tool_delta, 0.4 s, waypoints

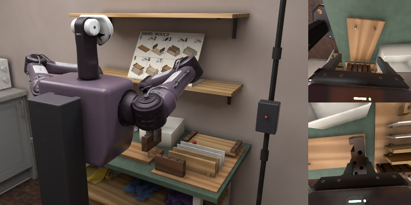R -13 616 1358, 0 100 0, 86 0 -51, 31. L -205 563 1453, 37 90 -21, 51 -1 86, 110. Base. Camera 1588, 0 30 95, 100 0 0

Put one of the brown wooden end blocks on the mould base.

R500500507500500500469 L500500500500500500500
